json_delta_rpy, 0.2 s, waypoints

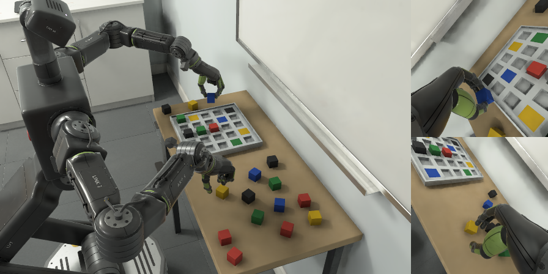R 388 -291 830, 0 1 -100, 91 40 0, 37, tips 15 21 124, 23 73 126, 6 73 125, -10 40 66, -21 39 60. L 573 162 845, 1 0 -100, -91 41 -1, 25, tips 15 -28 124, 23 -67 125, 6 -68 125, -10 -43 56, -22 -42 50. Base. Camera 45 -1077 1669, 30 74 -61, 92 -40 -3

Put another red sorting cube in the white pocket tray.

{"right": {"position": {"x": -11.8, "y": -45.6, "z": -0.2}, "rotation": {"roll": -0.5, "pitch": 0.0, "yaw": -8.5}, "thumb": {"thumb_x": 0.2, "thumb_y": 0.0, "thumb_z": 0.0}, "index": {"index_x": 0.1, "index_y": -0.4, "index_z": 0.0}, "middle": {"middle_x": 0.0, "middle_y": -0.3, "middle_z": 0.0}, "ring": {"ring_x": -0.1, "ring_y": 0.0, "ring_z": 0.0}, "little": {"little_x": 0.2, "little_y": -0.1, "little_z": 0.0}}, "left": {"position": {"x": -12.4, "y": -11.5, "z": -2.0}, "rotation": {"roll": 0.1, "pitch": 0.0, "yaw": 5.5}, "grip": 0.11, "thumb": {"thumb_x": 2.0, "thumb_y": -18.3, "thumb_z": -5.8}, "index": {"index_x": -1.3, "index_y": 9.2, "index_z": -3.0}, "middle": {"middle_x": -0.4, "middle_y": 9.3, "middle_z": -3.1}, "ring": {"ring_x": -0.1, "ring_y": -0.2, "ring_z": -0.1}, "little": {"little_x": 0.4, "little_y": 0.0, "little_z": -0.1}}, "base": {"forward": -0.3, "left": -0.2, "turn_left": 0.0}}
